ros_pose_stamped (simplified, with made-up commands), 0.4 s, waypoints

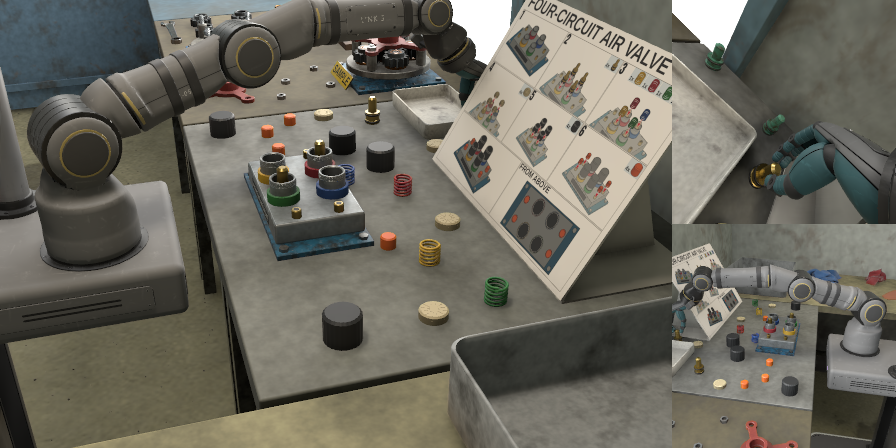R 714 139 53, 0 0 -100, 100 -8 0, 18, tips 13 22 105, 20 52 106, 6 54 106. Base. Camera 146 -1028 562, 22 84 -49, 96 -27 -2
pose: {position: {x: 0.7143, y: 0.1393, z: 0.0527}, orientation: {x: -0.736, y: -0.677, z: -0.001, w: 0.002}}
gripper: {position: 0.0179}
thumb: {thumb_x: 0.0131, thumb_y: 0.0223, thumb_z: 0.1046}
index: {index_x: 0.0197, index_y: 0.0519, index_z: 0.1060}
middle: {middle_x: 0.0056, middle_y: 0.0538, middle_z: 0.1056}
base: {forward: 0.0000, left: 0.0000, turn_left: 0.000}

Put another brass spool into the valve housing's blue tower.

pose: {position: {x: 0.7143, y: 0.1400, z: 0.0495}, orientation: {x: -0.736, y: -0.677, z: -0.001, w: 0.002}}
gripper: {position: 0.0000}
thumb: {thumb_x: 0.0131, thumb_y: 0.0280, thumb_z: 0.1046}
index: {index_x: 0.0197, index_y: 0.0439, index_z: 0.1060}
middle: {middle_x: 0.0056, middle_y: 0.0460, middle_z: 0.1056}
base: {forward: 0.0001, left: -0.0001, turn_left: 0.000}
